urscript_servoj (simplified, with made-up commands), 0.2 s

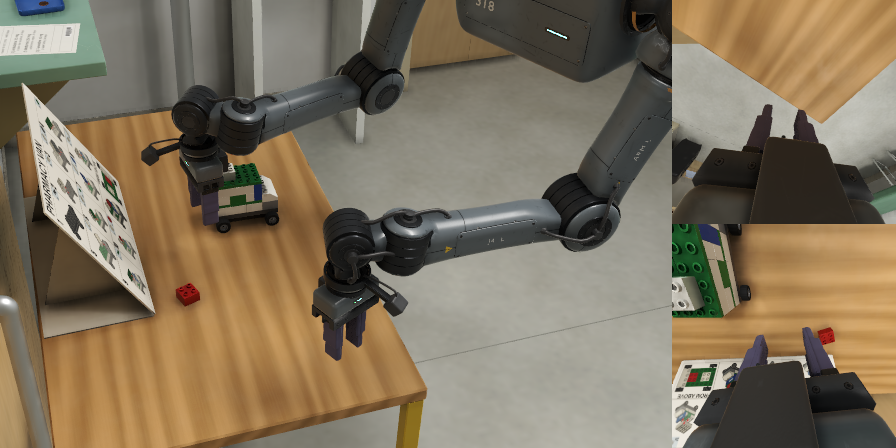R joints 1 10 8 95 52 -102 138, 398 -413 120, -1 0 -100, 30 96 0, 52. L joints 13 -8 -26 82 -11 -97 -53, 455 9 124, 0 0 -100, -100 2 0, 33. Torso joints 518. Base. Camera 1219 728 1183, -56 -55 -62, -72 70 3
right: servoj([0.0230, 0.1707, 0.1347, 1.6498, 0.9109, -1.7825, 2.3999])
right: rq_move(115)
left: servoj([0.2218, -0.1343, -0.4599, 1.4309, -0.1914, -1.6903, -0.9226])
left: rq_move(164)
set_torso([0.518])
set_base([0.000, 0.000, 0.0000])

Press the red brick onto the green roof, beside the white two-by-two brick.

right: servoj([0.1542, 0.0843, 0.1143, 1.4642, 0.8715, -1.6572, 2.3632])
right: rq_move(105)
left: servoj([0.2217, -0.1351, -0.4588, 1.4302, -0.1916, -1.6902, -0.9234])
set_base([0.000, 0.000, -0.0001])
